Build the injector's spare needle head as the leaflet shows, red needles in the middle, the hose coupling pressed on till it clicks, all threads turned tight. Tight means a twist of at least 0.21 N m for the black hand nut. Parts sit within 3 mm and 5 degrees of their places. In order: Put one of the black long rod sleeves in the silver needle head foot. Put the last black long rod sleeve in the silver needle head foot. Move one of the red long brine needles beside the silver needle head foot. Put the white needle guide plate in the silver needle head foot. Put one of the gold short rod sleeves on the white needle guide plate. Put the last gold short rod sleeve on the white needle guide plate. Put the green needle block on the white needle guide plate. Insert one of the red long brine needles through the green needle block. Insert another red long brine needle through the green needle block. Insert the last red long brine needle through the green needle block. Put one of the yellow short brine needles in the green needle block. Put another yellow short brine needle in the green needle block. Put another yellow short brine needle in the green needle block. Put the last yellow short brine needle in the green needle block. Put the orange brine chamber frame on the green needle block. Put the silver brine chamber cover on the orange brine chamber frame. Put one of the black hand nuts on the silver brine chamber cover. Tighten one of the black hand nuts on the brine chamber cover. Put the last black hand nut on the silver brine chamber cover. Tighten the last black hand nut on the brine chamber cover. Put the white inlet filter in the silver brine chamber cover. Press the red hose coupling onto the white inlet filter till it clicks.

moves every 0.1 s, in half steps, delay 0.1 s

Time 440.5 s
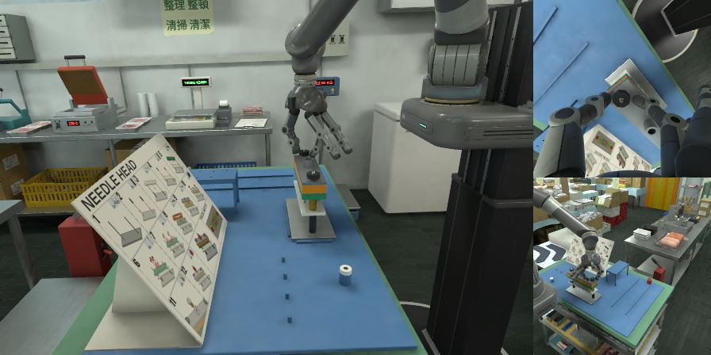C520 R525566486500600501576500435036t500469676i530622659m500528678r470623658e578438426

R500500500500420500500i500501499
R502500499500406500500
R499498503500402500500i500501499e505480526
R501500502500400500500i500503497
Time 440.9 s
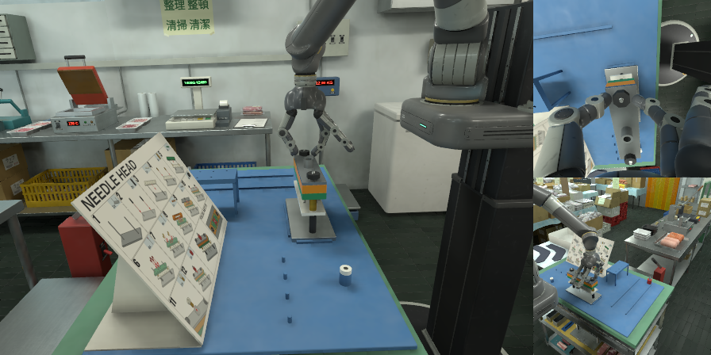C520 R525566486500600500600500494035t500470676i530621660m500528678r470624657e578434431

R501500502500398500500
R500500500500398500500i500504496
R499498503500398500500
R499498503500396500500
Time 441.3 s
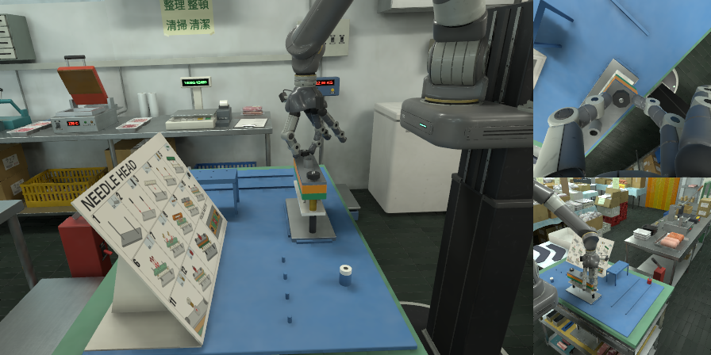C520 R525566486500600500575500566035t500470676i530621660m500528678r470624657e579430438

R498500501500394500500
R500500500500392500500e505484535
R500500500500392500500
R498500501500394500500
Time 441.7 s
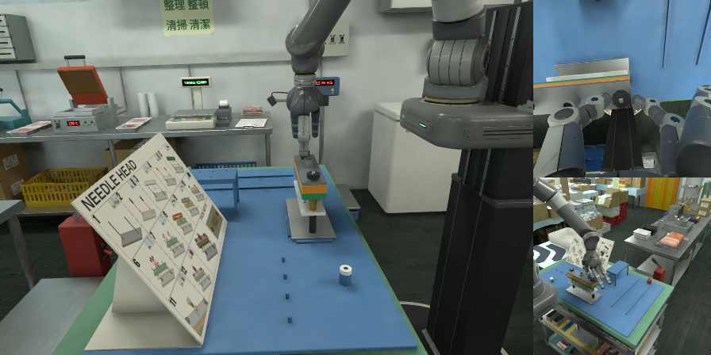C520 R525566487500600500502500600035t500470676i530622660m500528678r470624657e580425447

R498498501500394500500
R498498501500392500500
R500500500500404500500
R500500500500446500500
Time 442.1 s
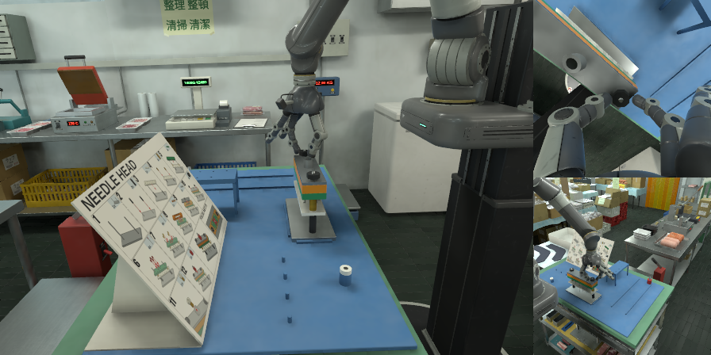C520 R525566487500600500429500570035t500470676i530622660m500528678r470624657e581422455

hold
hold
R500500500499500498500t500501500i500503497m500498500
R500500500499502498500t500504500m500495500
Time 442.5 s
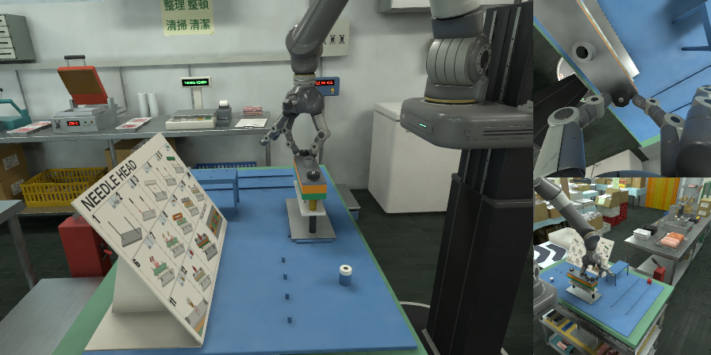C520 R525566487500600500419500559035t500470676i530622660m500528678r470624657e582422458

R499500498500510500500m500495500
R499500498500522500500t500501500m500495500
R500500500500540500500t500498500m500495500e501506483
R501500502500560500500t500501500m500497499
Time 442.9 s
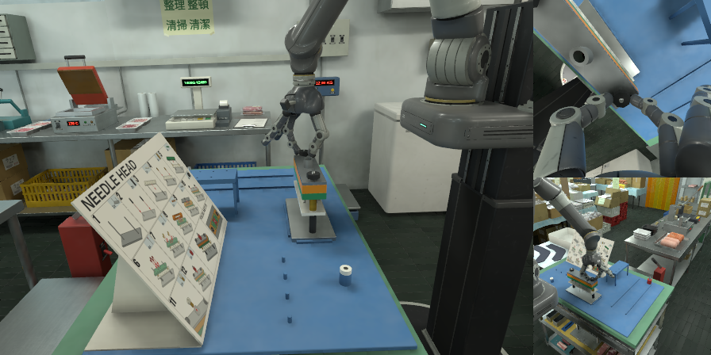C520 R524566486500600500427501568028t500472676i530621661m500523678r470624657e581422457

R503500501500582500500t500506499i500502498m500494498r500496503
R503500501500602500500t500509497i500497502m500488495r500493506
R502500499500608500500t500509497i500494505m500487495r500492506e495514457
R502500499500608500500i500493505m500486495r500492506
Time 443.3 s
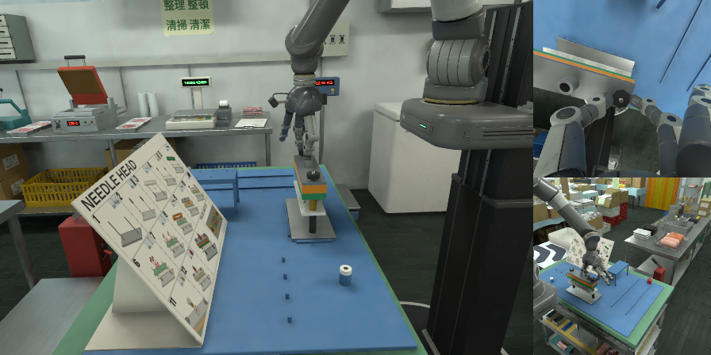C520 R525566487500600499485501599026t500473675i530616664m500522678r470620661e581424451

R502500499500606500500i500495503r500492506
R502498499500606500500t500508498i500496503r500492505
R502498499500606500500i500493504r500492505
R501500497500604500500r500492505
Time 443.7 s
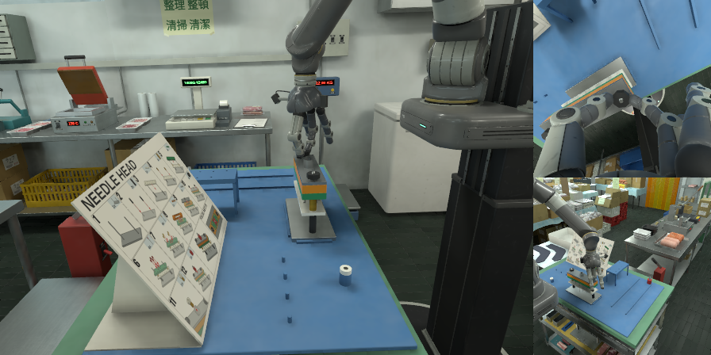C520 R525566486500600500562501578025t500473675i530610669m500522678r470610668e580428442

R499500498500602500500i500497502r500492505
R499500498500602500500i500495502m500487496r500492504
R499500498500600500500r500491504
R499500498500598500500
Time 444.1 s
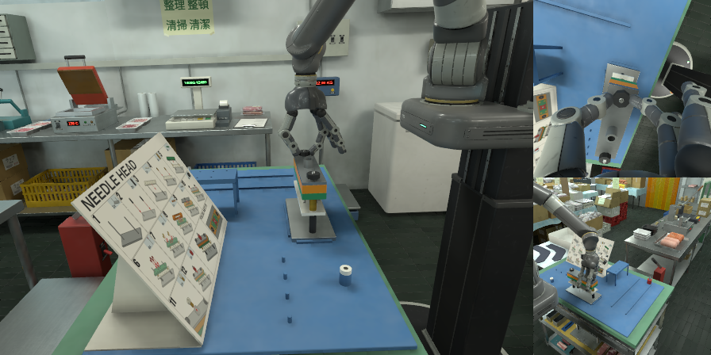C520 R525566486499600500599501511025t500473675i530602673m500522678r470600673e579432434

R499500498500598500500i500495502r500496502e493526464
R499500498500598500500i500495502m500486495
R499500498500594500500
R500500500500564500500
